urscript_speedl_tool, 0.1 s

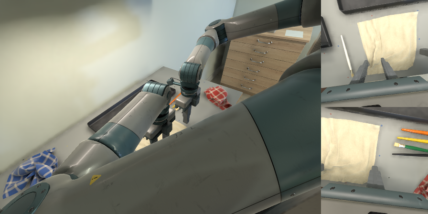R 96 552 504, 0 100 1, 63 -1 78, 0. L -24 525 342, 0 100 0, 62 0 78, 50. Base. Camera 1378, -3 67 74, 100 5 0

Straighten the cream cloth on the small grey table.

speedl(in_tool([-0.022, -0.023, 0.029, 0.00, 0.00, 0.00]), a=5) # right
rq_move(255) # right
speedl(in_tool([-0.019, 0.013, 0.040, 0.00, 0.00, 0.00]), a=5) # left
rq_move(223) # left
set_base([0.000, 0.000, 0.00])
